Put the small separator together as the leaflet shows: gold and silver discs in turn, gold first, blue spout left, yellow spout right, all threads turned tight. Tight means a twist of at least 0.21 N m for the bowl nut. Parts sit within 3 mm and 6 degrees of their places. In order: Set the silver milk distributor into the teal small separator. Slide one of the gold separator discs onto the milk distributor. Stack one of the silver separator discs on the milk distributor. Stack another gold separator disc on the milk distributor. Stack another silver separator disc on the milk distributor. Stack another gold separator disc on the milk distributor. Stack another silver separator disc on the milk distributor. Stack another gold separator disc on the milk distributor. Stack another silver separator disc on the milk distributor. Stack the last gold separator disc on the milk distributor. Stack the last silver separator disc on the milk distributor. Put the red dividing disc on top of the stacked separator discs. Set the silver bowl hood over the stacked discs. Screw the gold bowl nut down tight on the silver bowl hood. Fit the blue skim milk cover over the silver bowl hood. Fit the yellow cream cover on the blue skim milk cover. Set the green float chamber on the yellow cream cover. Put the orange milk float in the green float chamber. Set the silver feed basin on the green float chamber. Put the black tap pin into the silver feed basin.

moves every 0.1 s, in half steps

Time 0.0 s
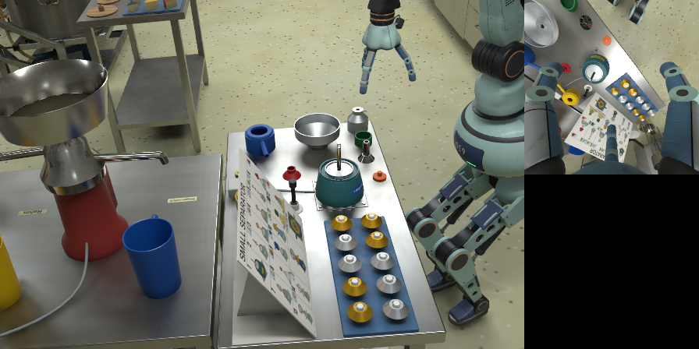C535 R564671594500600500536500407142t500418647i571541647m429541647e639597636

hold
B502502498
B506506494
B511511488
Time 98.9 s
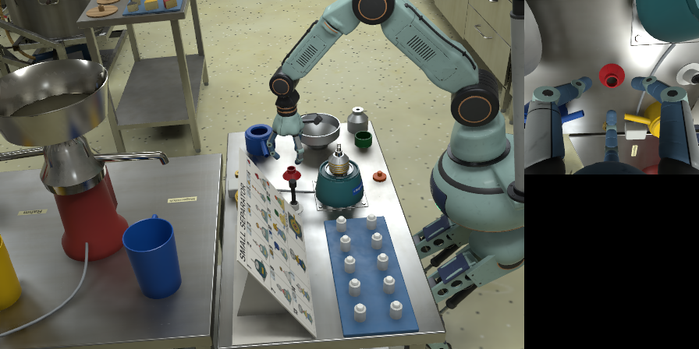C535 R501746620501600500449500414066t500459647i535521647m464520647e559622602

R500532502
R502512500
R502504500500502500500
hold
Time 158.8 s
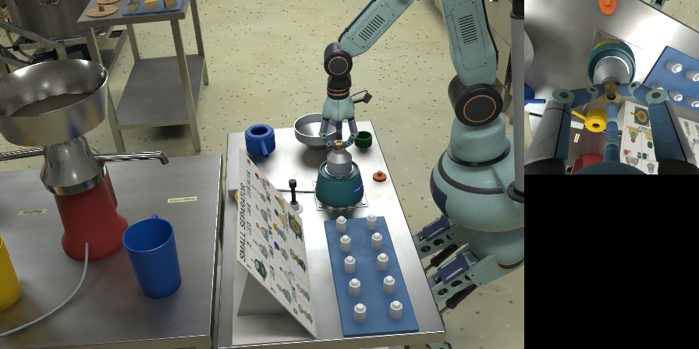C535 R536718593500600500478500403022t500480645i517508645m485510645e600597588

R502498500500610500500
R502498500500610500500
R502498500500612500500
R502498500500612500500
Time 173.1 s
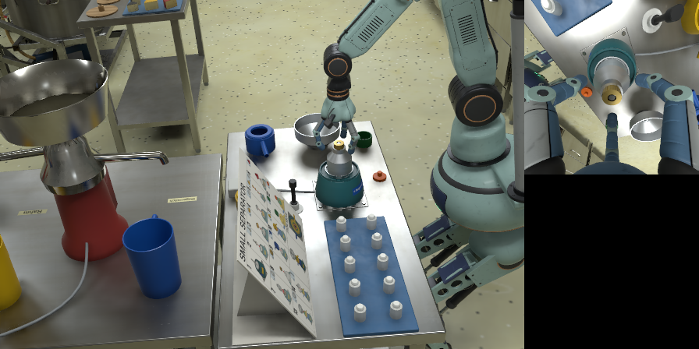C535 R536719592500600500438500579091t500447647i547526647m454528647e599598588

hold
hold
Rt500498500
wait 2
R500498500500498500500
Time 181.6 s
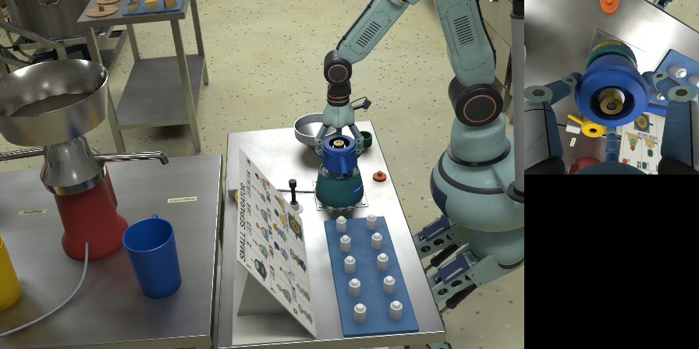C535 R536724593501600500491500400094t500446647i548527647m453527647e596599588

R498502500500502502500
R498508500500504502500
R500520500500504500500
R498528500
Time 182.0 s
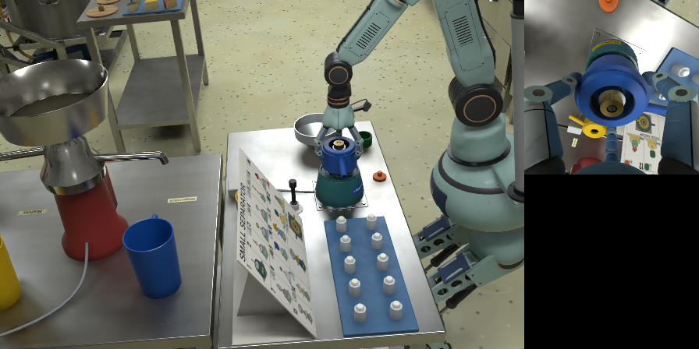C535 R536726593500600500488500401094t500446647i548527647m453527647e594599588

R500530500
R500524500
R502512500
R500504500
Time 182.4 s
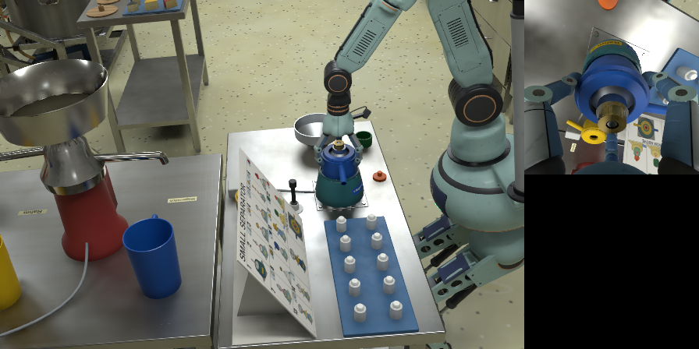C535 R536731593500600500488500401094t500446647i548527647m453527647e590601588

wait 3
Rt500510500i485492499m514492499
Rt500499500i500500501m500500501
Rt500498500i502501500m498501500
Rt500496500i503502500m497502500
Rt500491500i507505500m493504500
Rt500491500i507505500m493504500
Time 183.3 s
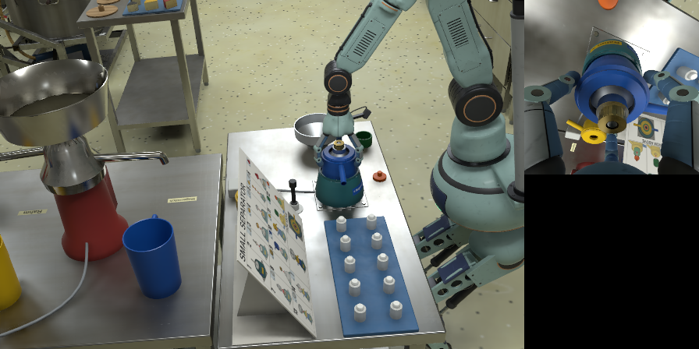C535 R536731593500600500488500401103t500441647i552530647m449529647e590601588

Rt500494500i504503500
Rt500499499m498501499
Rt500501500
Ri500500499
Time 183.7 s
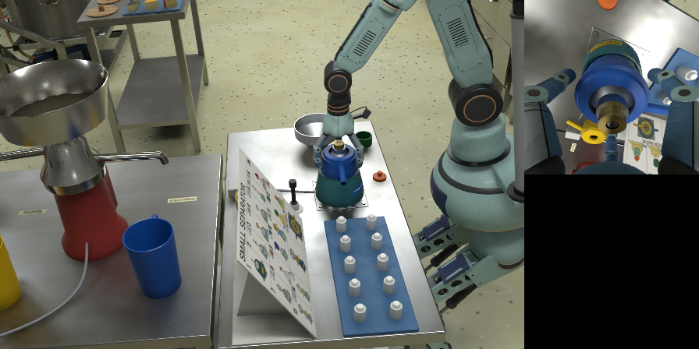C535 R536731593500600500488500401113t500436646i556532647m444532646e590601588

R500488500
R500466500
R489442498500506500500
R471422495500514500500
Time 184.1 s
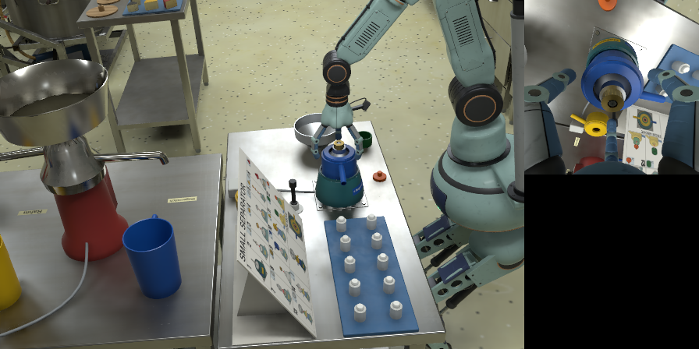C535 R534722593500600500485500401113t500436647i556532646m444532646e595599588

R444426493500524500500
R417444489500532500500
R399458488500538500500
R395464487500540500500
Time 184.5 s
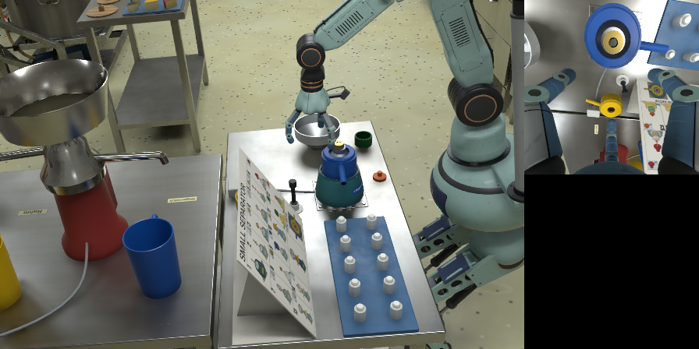C535 R516709590500600501461501408113t500436647i556533646m444532646e591600588

R396464484498542500500
R396464486498544500500
R396466486500546500500
R396466486500544502500
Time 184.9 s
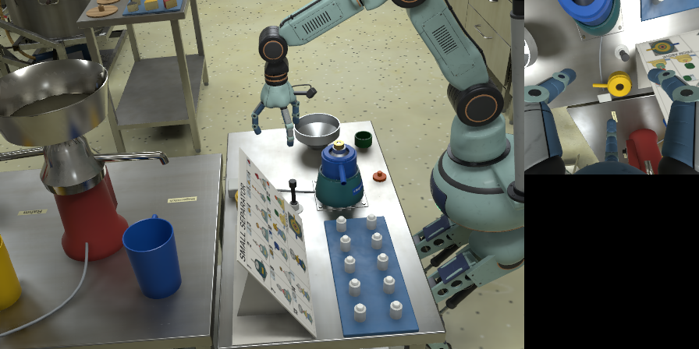C535 R494702587501600500433501426113t500436647i556533646m444532646e576608587

R396464484500540502500
R400466486500534502500
R417476489500526502500
R442492493498518502500
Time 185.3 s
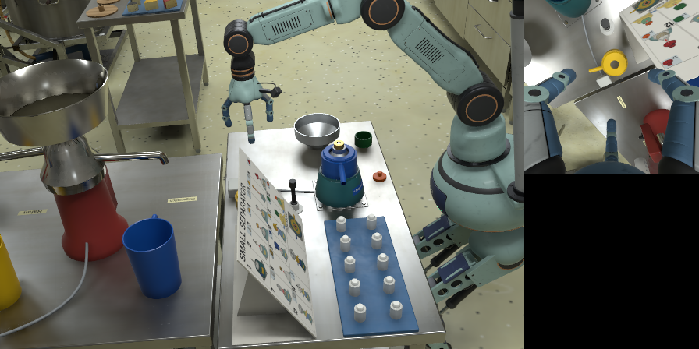C535 R474695584501600500417501444113t500436647i556533646m444532646e561619586

R465524496498512502500
R486564498500506502500
R496594501500502502500
R500608500
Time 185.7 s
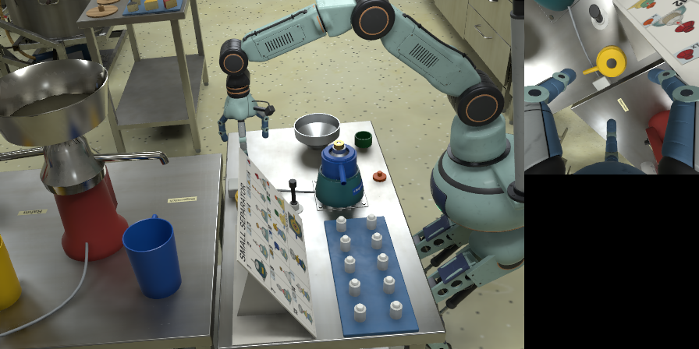C535 R471711584500600500415500447113t500436647i556533646m444532646e555625586

R500610500
R500610500
R502610500
R502604500
